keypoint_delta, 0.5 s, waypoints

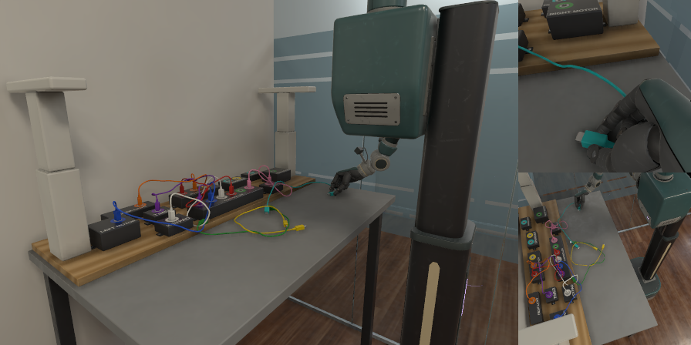R 307 388 1259, -57 77 -26, -43 -1 90, 3, tips 17 33 125, 16 58 126, 7 43 71, -10 40 63, -21 39 57. Base. Camera 402, 0 23 97, 100 1 0

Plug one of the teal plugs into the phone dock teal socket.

R485449503500501504504501496t500515495i503485495m500500494r500500495l500500496 B500500500
